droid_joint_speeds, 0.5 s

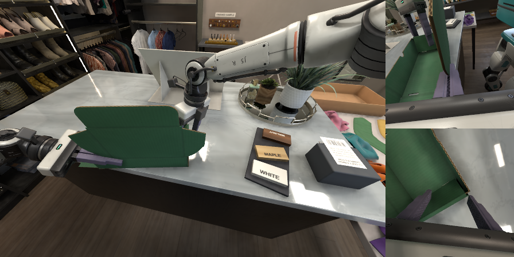R joints 116 4 -126 77 -48 58 4, 500 25 42, 1 17 -99, 77 -63 -11, 92. L joints 11 78 -23 102 -37 68 -94, 384 239 56, 5 -91 -41, -100 -3 -7, 3. Torso joints 379. Base. Head 0 45. Camera 151 0 431, 71 0 -70, 0 -100 0

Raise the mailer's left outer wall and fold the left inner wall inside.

[0.10, -0.10, -0.11, 0.09, 0.04, 0.00, 0.79, 0.44, 0.00, 0.00, 0.00, 0.00, 0.00, 0.00, 0.00, 1.00, -0.001, 0.000, 0.000, 0.000, 0.00, 0.00]
